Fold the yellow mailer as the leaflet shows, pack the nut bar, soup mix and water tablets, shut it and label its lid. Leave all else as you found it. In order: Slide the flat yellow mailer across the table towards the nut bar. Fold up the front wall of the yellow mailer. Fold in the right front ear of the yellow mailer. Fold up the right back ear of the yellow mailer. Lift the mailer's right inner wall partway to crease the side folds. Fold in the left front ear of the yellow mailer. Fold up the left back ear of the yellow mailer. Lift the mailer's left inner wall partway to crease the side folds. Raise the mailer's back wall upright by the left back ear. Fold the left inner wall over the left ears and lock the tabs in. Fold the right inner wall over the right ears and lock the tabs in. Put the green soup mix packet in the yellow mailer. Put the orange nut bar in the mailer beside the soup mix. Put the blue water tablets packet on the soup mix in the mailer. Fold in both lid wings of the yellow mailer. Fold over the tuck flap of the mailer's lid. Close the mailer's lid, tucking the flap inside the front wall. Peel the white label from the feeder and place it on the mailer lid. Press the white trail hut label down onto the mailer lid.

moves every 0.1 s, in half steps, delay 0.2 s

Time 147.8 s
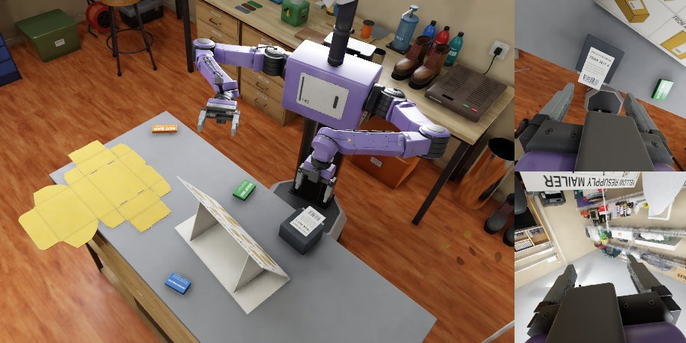C549 R487708473503490401599512501094e457724605 L561762458493599488414500551094e648708471

R672550525489416587500
R650580538497420589500
R623602546501424591500e504482456
R592622552505430592500e506482456
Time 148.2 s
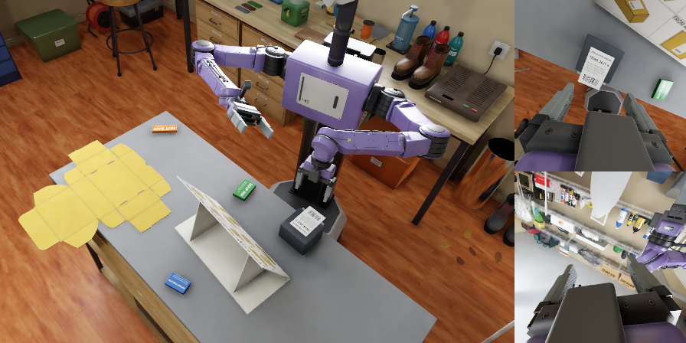C549 R518711474553495415571558541094e457721597 L561762458493599488414500551094e648708471

R559634553511436592500e509482455
R525640552513442593500e510478457
R495636550515448591500e512476457
R467628546517454591500e511476463
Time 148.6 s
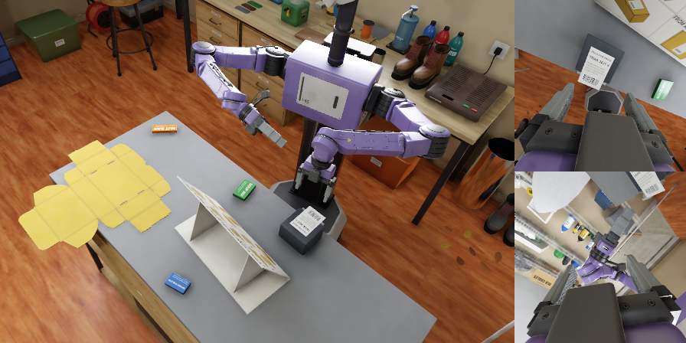C549 R534731482575532442513579561094e458718590 L561762458493599488414500551094e648708471

R446612541518460587500e511478467
R426594534516466585500e513476467
R415576528515470579500e512478471
R408558523514474575500e512478475
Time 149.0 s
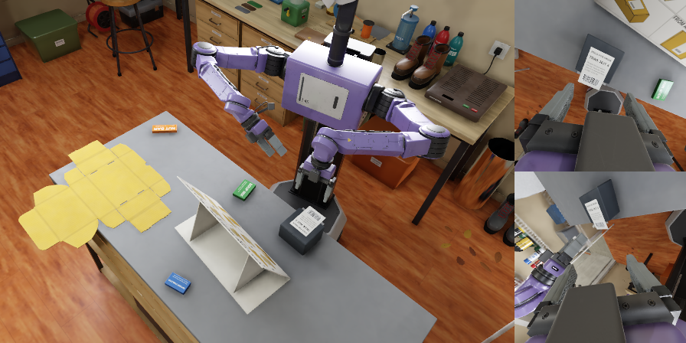C549 R530750489564568463464568563094e460715585 L561762458493599488414500551094e648708471

R406542519512476568500e511480477
R409526515511480562500e511480481
R413514512510484556500e510482483
R422504509509486550500e508486487
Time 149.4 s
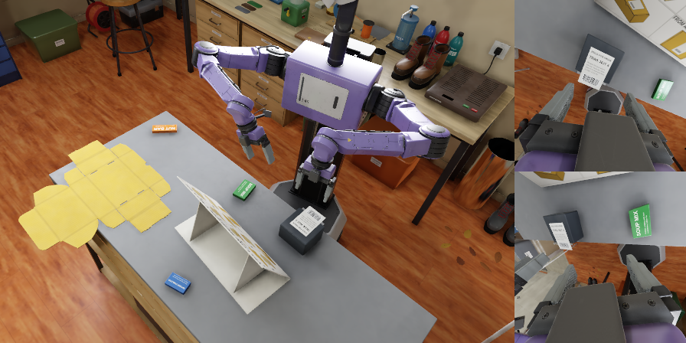C549 R516761493534592478430540559094e461712582 L561762458493599488414500551094e648708471

R432498506508488544500e508486487
R445496504507490535500e508486487
R455494504506494527500e505488493
R467494501503496521500e505492495
